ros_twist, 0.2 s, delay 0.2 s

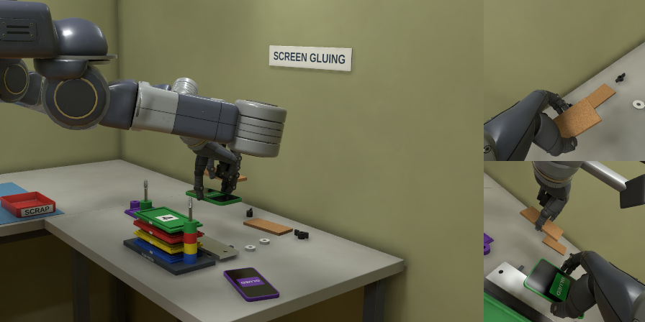R 485 -33 144, 0 1 -100, 100 5 0, 61, tips 13 5 125, 23 82 126, 6 82 125, -10 43 56, -22 42 51. L 605 96 150, 1 0 -100, -100 -6 -1, 52, tips 15 -12 124, 24 -79 126, 6 -79 125, -10 -42 56, -22 -41 51. Base. Camera -307 -1133 500, 61 77 -20, 79 -62 2

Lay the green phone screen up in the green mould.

right_twist: {linear: {x: -0.158, y: 0.020, z: -0.022}, angular: {x: 0.04, y: 0.01, z: -0.05}}
right_gripper: {position: 0.047}
right_thumb: {thumb_x: 0.000, thumb_y: 0.000, thumb_z: 0.000}
right_index: {index_x: 0.000, index_y: 0.000, index_z: 0.000}
right_middle: {middle_x: 0.000, middle_y: 0.000, middle_z: 0.000}
right_ring: {ring_x: 0.000, ring_y: 0.000, ring_z: 0.000}
right_little: {little_x: 0.000, little_y: 0.000, little_z: 0.000}
left_twist: {linear: {x: -0.096, y: 0.054, z: 0.078}, angular: {x: 0.00, y: 0.05, z: -0.07}}
left_gripper: {position: 0.037}
left_thumb: {thumb_x: 0.008, thumb_y: 0.002, thumb_z: 0.000}
left_index: {index_x: 0.000, index_y: 0.000, index_z: 0.000}
left_middle: {middle_x: 0.000, middle_y: 0.000, middle_z: 0.000}
left_ring: {ring_x: 0.000, ring_y: 0.000, ring_z: 0.000}
left_little: {little_x: 0.000, little_y: 0.000, little_z: 0.000}
cmd_vel: {linear: {x: 0.000, y: 0.000}, angular: {z: 0.00}}
